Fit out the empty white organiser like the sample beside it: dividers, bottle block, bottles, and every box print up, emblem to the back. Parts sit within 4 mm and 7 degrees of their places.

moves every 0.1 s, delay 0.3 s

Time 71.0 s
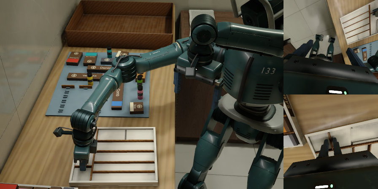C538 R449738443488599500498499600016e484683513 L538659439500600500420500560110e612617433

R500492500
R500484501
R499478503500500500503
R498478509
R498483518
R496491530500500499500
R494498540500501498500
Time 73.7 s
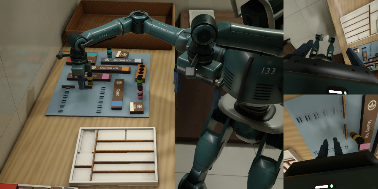C538 R435727549498600501503499600019e499673591 L538659439500600500420500560110e612617433

R499507507
R500507502
R500504500
hold
hold
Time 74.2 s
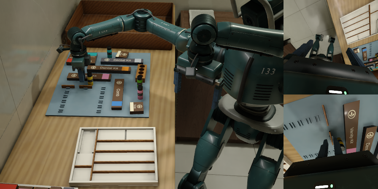C538 R433730559500600501503499600019e500673593 L538659439500600500420500560110e612618433

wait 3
R500501499
R500504499
R500509500
R500513501
R499514500
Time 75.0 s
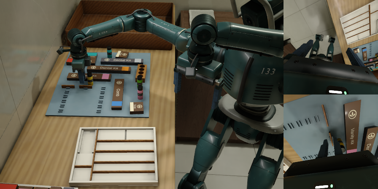C538 R433731559500600501503499600019e500673593 L538659439500600500420500560110e612618433

R500513500
R500510500
R500505500
hold
hold
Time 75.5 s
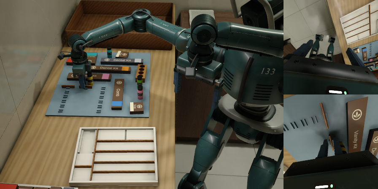C538 R433738559500600501503499600019e500673592 L538659439500600500420500560110e612618433

R500500500500500500481
hold
hold
hold
hold
hold
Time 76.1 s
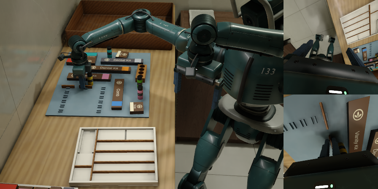C538 R433738559500600501503499600005e500673592 L538659439500600500420500560110e612618433

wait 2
R500497500
R500492500
R501483499
R501475497
R501477489
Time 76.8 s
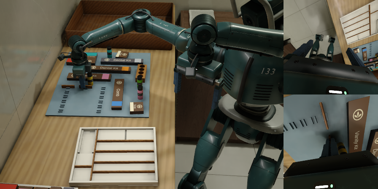C538 R433737559500600501503499600004e500673592 L538659439500600500420500560110e612618433

R503483479500499499500
R505491466
R506497456500500498500
R506500450500500498500
R507500447500499498500
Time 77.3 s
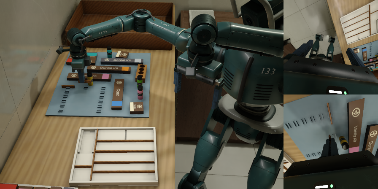C538 R434727552500600501502499600004e498673590 L538659439500600500420500560110e612618433

R507500448
R507500448499499499500e482503471
R507500447499499498500e482502467
R507500448e484502465
R508500447500500499500e486502463
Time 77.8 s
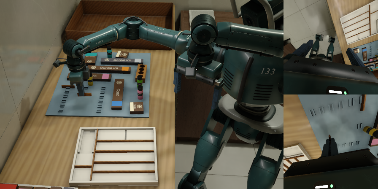C538 R438726524503600501501499600004e488676575 L538659439500600500420500560110e612617433

R507500448500500498500
R507500449
R507500447500499499500
R507500447500499499500
R507500448499499498500
